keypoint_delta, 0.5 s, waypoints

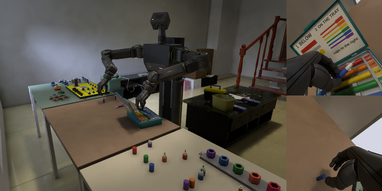R -304 441 1390, 0 100 0, -71 0 -70, 22, tips 13 22 105, 20 57 105, 5 57 105, -8 34 55, -18 33 50. L -15 440 1087, 0 100 0, 75 0 66, 7, tips 13 -29 104, 20 -49 105, 6 -47 106, -8 -35 47, -19 -35 43. Base. Camera 517, 0 31 95, 100 0 0

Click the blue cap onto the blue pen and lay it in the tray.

R500500500497500496503500503t500500500m500500500r500500500l500500500 L561495414493500492502500503t501486495i499506498m498510495r500499500l500500500
